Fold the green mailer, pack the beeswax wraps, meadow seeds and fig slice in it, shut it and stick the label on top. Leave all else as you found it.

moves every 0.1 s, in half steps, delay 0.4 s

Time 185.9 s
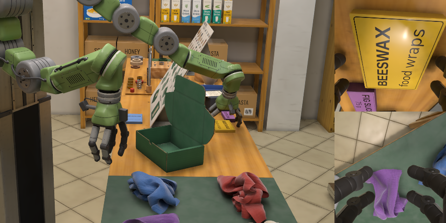C519 R466639559500600500543500590042t519471647i518529646m482529646r482471647e408598605 L567685753495593537401500487105t518560647i518440646m482439647r482561647e501593720

Lt500495500i500505500m500510500r500490500
Lt500499501i500509500m500508500r500493500
Lt500484500i500529496m500524496r500476496
Lt500470497i500546488m500540489r500460489
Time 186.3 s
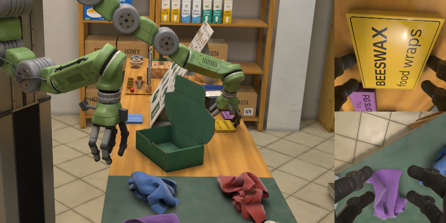C519 R466639559500600500543500590042t519471647i518529646m482529646r482471647e408598605 L567685753495593537401500487082t518551647i518453646m482453647r482547647e501593720

Lt500465495i500547486m500538487r500461487
Lt500465494i500550483m500526489r500474489
Lt500469495i500541489m500501501r500499501
Lt500477497i500531494m500489505r500511505
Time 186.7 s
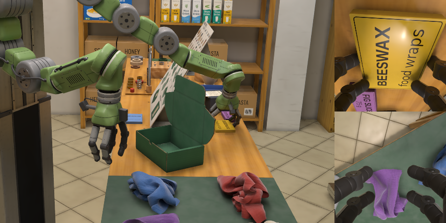C519 R466639559500600500543500590042t519471647i518529646m482529646r482471647e408598605 L568684753495593537401500487079t518552647i518457647m482471645r482530645e501593720

Lt501482498i500525496m500485506r500516506
L496492501t501487500i500519499m500482506r500518506
L496470501t500488500i500516499m500485504r500515504e478528495
L496440498t500490500i500515499m500489502r500511502e467542494
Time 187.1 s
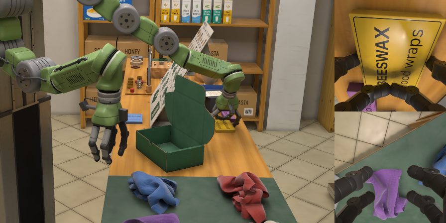C519 R466639559500600500543500590042t519471647i518529646m482529646r482471647e408598605 L567685753495593537401500487077t518550647i518457647m482493639r482507639e501593720

L493414498t500491500i500514499m500492501r500508501e468534492
L495396497t500489500i500517498m500498500r500502500e478516495
L493390485500506500500t500484500i500522497m500505499r500495499
L489392468501514502500t500480499i500528495m500513497r500487497
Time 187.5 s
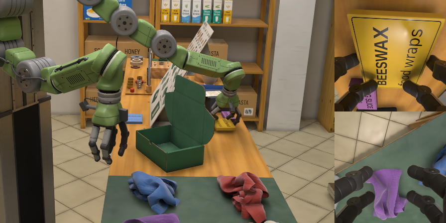C519 R466639559500600500543500590042t519471647i518529646m482529646r482471647e408598605 L568681753495593537401500487079t518550646i518455647m482474646r482527646e499595720

L484400446501524502500t500478499i500531495m500513497r500487497
L483408431501530502500t500481499i500529495m500507498r500493498
L481412423501534502500t500484500i500524497m500497501r500502501
L480414421500536503500t500487500i500520498m500491502r500508502
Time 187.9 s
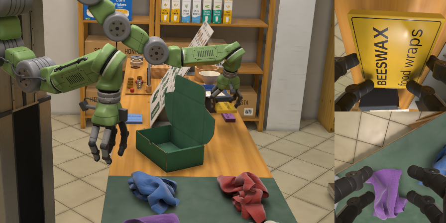C519 R466639559500600500543500590042t519471647i518529646m482529646r482471647e408598605 L567660751498593537400501491079t519550646i518455647m482473645r482528646e492602719

L478416420500536503500t500489500i500517498m500490502r500510502
L480418421501536502500t500490500i501515499m500491502r500509502
L481418420501536502500i501515499r500506501
L481416420500538503500t500487500i501520498m500501500r500499500
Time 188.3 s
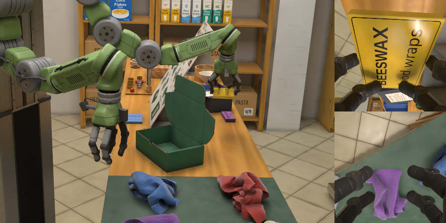C519 R466639559500600500543500590042t519471647i518529646m482529646r482471647e408598605 L563639735507593537401501517079t519550646i518455647m482478644r482522644e485604711

L481416420500538503500t500483499i501526496m500509498r500492498
L480416421500536503500t500480499i501529495m500512497r500488497
L481416423501536502500t500481499i501528495m500508498r500492498
L482422427501534502500t500483499i501525496m500501500r500499500
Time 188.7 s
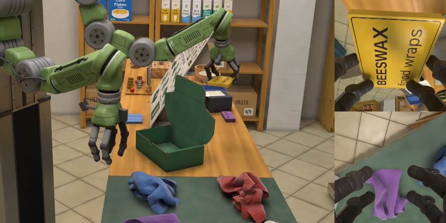C519 R466639559500600500543500590042t519471647i518529646m482529646r482471647e408598605 L560624720516593534408501539079t519550646i518455647m482470646r482530646e481601706

L488450453500522503500t500486500i501521498m500494502r500506502
L493480482t500489500i501518498m500491502r500509502
Lt500490500i501516499m500491502r500509502e483466504
Lt500491500i501515499m500493501r500507501e482470507
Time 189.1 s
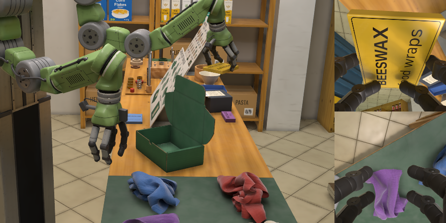C519 R466639558500600500543500590042t519471647i518529646m482529646r482471647e408598605 L556605702525592529423500564079t519550646i518455647m482480644r482520644e478589699

Lt500489500i501517498m500499500r500501500e482472507
Lt500484499i501523497m500506498r500494498e482472507
L497500503t500480499i501528495m500511497r500489497
Li501528496m500510498r500490498
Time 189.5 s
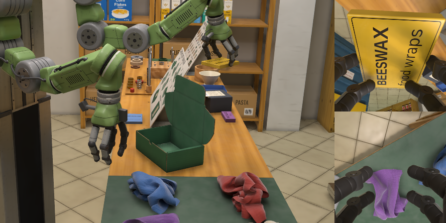C519 R466639558500600500543500590042t519471647i518529646m482529646r482471647e408598605 L556603699525593528426500567079t519550646i518455647m482471646r482530646e478587699

Lt500482499i501527496m500504499r500496499
L498498501t500485500i502523497m500497501r500503501
Lt500488500i502520498m500493502r500507502
L498498501t500489500i502517498m500491502r500509502e483472504
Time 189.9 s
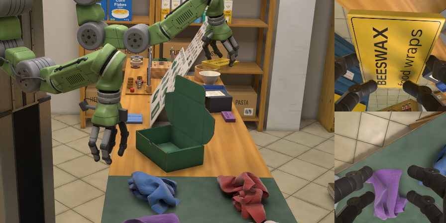C519 R466639558500600500543500590042t519471647i518529646m482529646r482471647e408598605 L556603700524593528425500567078t519550646i518455647m482479644r482522644e478587699

Lt500490500i502516498m500493501r500507501
Li502516498
Lt500487500i502521498m500502500r500498500 B496500504
Lt500482499i502526496m500509498r500491498 B485501516
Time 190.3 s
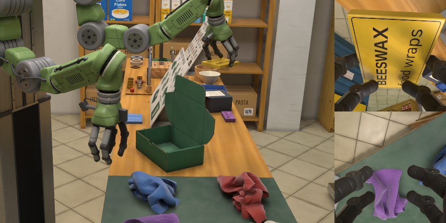C519 R466639558500600500543500590042t519471647i518529646m482529646r482471647e408598605 L556603700525593528425500567079t519550646i518455647m482475645r482525645e478587699

Lt500480499i502530495m500512497r500488497 B470502533
Lt500481499i502528495m500508498r500492498 B456503549
Lt500484499i502525496m500500501r500500501 B446503559
Lt500487500i502521498m500493502r500507502 B441502563
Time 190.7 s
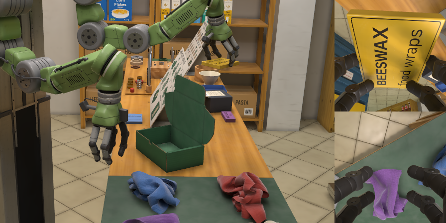C519 R466639559500600500542500591042t519471647i518529646m482529646r482471647e408598605 L555604701524593528425499566079t519550646i518455647m482472646r482529646e477587699

Lt500489500i502518498m500491502r500509502 B444502560
Lt500490500i502516499m500491501r500509501 B452502553
Lt500491500i501515499m500493501r500507501 B466502539
Lt500489500i501518499m500499500r500501500 B482501521
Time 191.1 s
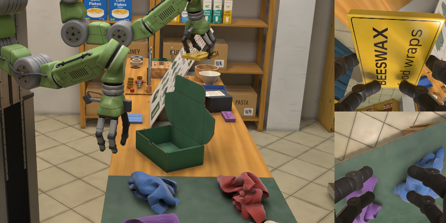C519 R466639582500600500529500596042t519471647i518529646m482529646r482471647e402598617 L533603735520593531416500554079t519550646i518455647m482480644r482521644e459587719

Lt500484499i502523497m500506499r500494499
Lt500479499i502530495m500513497r500487497
Li502531495m500512497r500488497
Lt500481499i502528496m500505499r500495499
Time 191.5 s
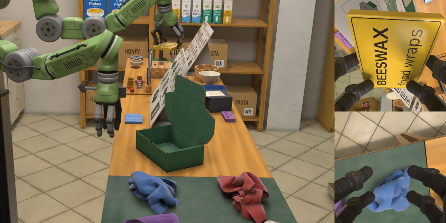C519 R461638603500600500515500599042t519471647i518529646m482529646r482471647e394598630 L506602764516593533409501542079t519550646i518455647m482470646r482531646e433587740

Lt500485499i502524497m500496501r500504501
L485492504500500497500t500488500i502521498m500491502r500509502
Lt500490500i502518498m500490502r500510502
Lt500491500i502516499m500492502r500508502
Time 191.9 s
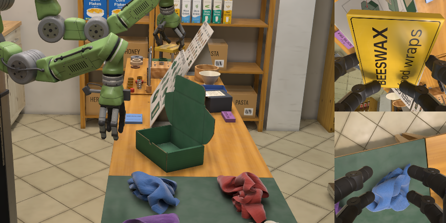C519 R464640602499600500515500599042t519471647i518529646m482529646r482471647e394598630 L510604763515593534409499542078t519549646i518455647m482482643r482519643e434587740

Lt500490500i502517499
Lt500486499i502522497m500503499r500497499
L497498490500502500500t500482499i502526496m500509498r500491498
Re502502499 L491496454500508500500t500481499i502528496m500510498r500490498e488492482
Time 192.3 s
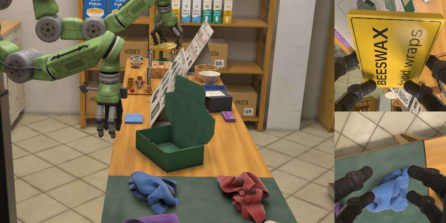C519 R462639602500600500515500599042t519471647i518529646m482529646r482471647e394598630 L507603764516593534409500542079t519550646i518455647m482473645r482528645e433587740

L490496415500514500500t500482499i502527496m500506499r500494499
L491498394500518500500t500485500i502524497m500499500r500501500
L493500387500520500500t500487500i502520498m500494501r500506501
L497498389500520500500t500489500i502518498m500492501r500508501
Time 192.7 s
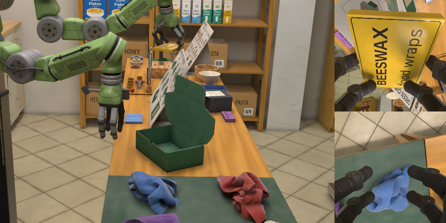C519 R463639602500600500515500599042t519471647i518529646m482529646r482471647e394598630 L508604762516593534410500543079t519550646i518455647m482476645r482524645e433587739

L497500392498518501500t500491500i502516499m500492502r500508502
L494500394497518500500t500490500i502516499m500495501r500505501
L492498395499518498500t500486500i502521498m500502500r500497500
L492498395500518500500t500482499i502526496m500509498r500491498
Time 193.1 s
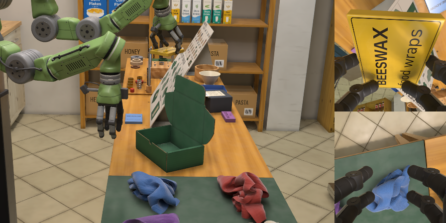C519 R462639602500600500515500599042t519471647i518529646m482529646r482471647e394599630 L507603740521592532416500555079t519550646i518455647m482476645r482525645e430586732

L494498394498520501500t500480499i502529495m500511497r500489497
L494498391497520500500t500482499i502528496m500507498r500494498
L494500391497518500500t500484499i502524496m500499500r500501500
L494510397500518500500t500487500i502520498m500494502r500506502
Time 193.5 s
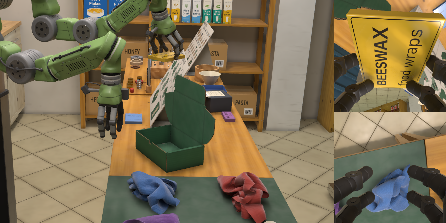C519 R463639602500600500515500599042t519471647i518529646m482529646r482471647e394599630 L506603717525592529424500565079t519550646i518455647m482472646r482528646e429586723

L490526405500518500500t500489500i502518498m500491502r500509502
L485552422499516498500t500490500i502516499m500492502r500508502
L479576440497512500500t500491500i502515499m500494501r500506501
L477592456497508500500t500487500i502519498m500501500r500499500
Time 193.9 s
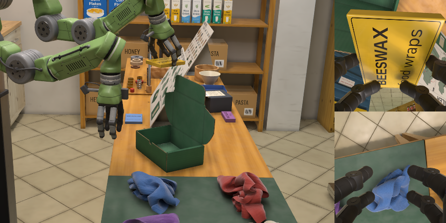C519 R463639602500600500515500599042t519471647i518529646m482529646r482471647e394599630 L505604694528593525434500575079t519550646i518455647m482479644r482522644e430585713

L479598465499508498500t500483499i502525496m500508498r500492498
L480600470499508498500t500480499i502529495m500511497r500489497
L479600468497506500500t500481499i502528496
L479598468497506500500t500483500i502525497m500502500r500498500
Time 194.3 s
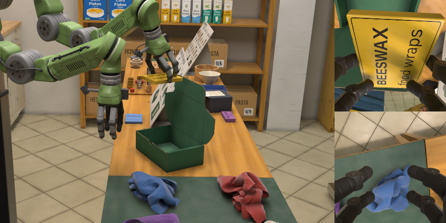C519 R463639602500600500515500599042t519471647i518529646m482529646r482471647e394599630 L502619677530593522442499581079t519550646i518455647m482470646r482530646e428596705

L479598468499508498500t500486500i502522498m500495502r500505502
L479598468500508500500t500488500i502519498m500492502r500508502
L482590471t500490500i502516499m500491502r500509502
L487554484497504500500t500491500i502515499m500493501r500507501
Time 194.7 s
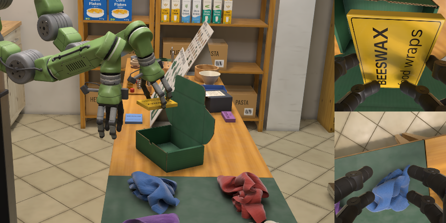C519 R463639602500600500515500599042t519471647i518529646m482529646r482471647e394599630 L499638670531593521445500584079t519550646i518455647m482480643r482520643e425605705

L495518497t500489500i502517498m500497500r500503500
Lt500485500i502523498m500505499r500495499
L498498504t500481499i502528496m500511498r500489498
Lt500479499i502531495m500512497r500488497
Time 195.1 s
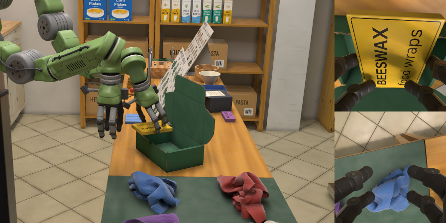C519 R463639602500600500515500599042t519471647i518529646m482529646r482471647e394599630 L495657664531593520448499586079t519550647i518455647m482472646r482529646e421611704

Lt500481499i502529495m500507498r500493498
L499498506t500484499i502525496m500499500r500501500
Lt500487500i502521498m500493502r500507502
Lt499489500i502518498m500490502r500510502
